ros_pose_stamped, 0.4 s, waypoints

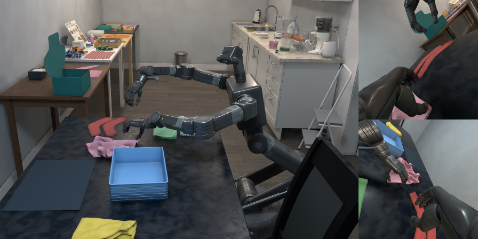R 715 -35 913, 12 7 -99, 56 82 12, 29, tips 15 25 124, 21 69 125, 4 69 125, -12 69 122, -28 71 109. L 710 147 795, 43 -17 -89, -77 45 -45, 60, tips 15 -9 124, 21 -84 125, 4 -84 125, -13 -85 122, -28 -87 109. Base. Camera 481 2012 1632, -2 -93 -37, -100 1 2
right_pose: {position: {x: 0.7151, y: -0.0352, z: 0.9129}, orientation: {x: 0.298, y: 0.952, z: 0.051, w: 0.047}}
right_gripper: {position: 0.0289}
right_thumb: {thumb_x: 0.0147, thumb_y: 0.0249, thumb_z: 0.1241}
right_index: {index_x: 0.0209, index_y: 0.0687, index_z: 0.1254}
right_middle: {middle_x: 0.0037, middle_y: 0.0689, middle_z: 0.1254}
right_ring: {ring_x: -0.0125, ring_y: 0.0694, ring_z: 0.1215}
right_little: {little_x: -0.0280, little_y: 0.0709, little_z: 0.1095}
left_pose: {position: {x: 0.7104, y: 0.1466, z: 0.7946}, orientation: {x: -0.489, y: 0.840, z: -0.184, w: 0.146}}
left_gripper: {position: 0.0599}
left_thumb: {thumb_x: 0.0149, thumb_y: -0.0093, thumb_z: 0.1241}
left_index: {index_x: 0.0212, index_y: -0.0844, index_z: 0.1254}
left_middle: {middle_x: 0.0040, middle_y: -0.0841, middle_z: 0.1254}
left_ring: {ring_x: -0.0125, ring_y: -0.0846, ring_z: 0.1217}
left_little: {little_x: -0.0279, little_y: -0.0871, little_z: 0.1095}
base: {forward: 0.0000, left: 0.0000, turn_left: 0.000}

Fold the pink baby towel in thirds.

right_pose: {position: {x: 0.7151, y: -0.0351, z: 0.9127}, orientation: {x: 0.298, y: 0.952, z: 0.050, w: 0.047}}
right_thumb: {thumb_x: 0.0151, thumb_y: 0.0253, thumb_z: 0.1241}
right_index: {index_x: 0.0209, index_y: 0.0683, index_z: 0.1253}
right_middle: {middle_x: 0.0038, middle_y: 0.0689, middle_z: 0.1253}
right_little: {little_x: -0.0280, little_y: 0.0702, little_z: 0.1095}
left_pose: {position: {x: 0.6891, y: 0.1486, z: 0.8201}, orientation: {x: -0.509, y: 0.834, z: -0.162, w: 0.138}}
left_gripper: {position: 0.0540}
left_thumb: {thumb_x: 0.0150, thumb_y: -0.0134, thumb_z: 0.1241}
left_index: {index_x: 0.0212, index_y: -0.0824, index_z: 0.1254}
left_middle: {middle_x: 0.0040, middle_y: -0.0820, middle_z: 0.1254}
left_ring: {ring_x: -0.0125, ring_y: -0.0781, ring_z: 0.1217}
left_little: {little_x: -0.0278, little_y: -0.0801, little_z: 0.1095}
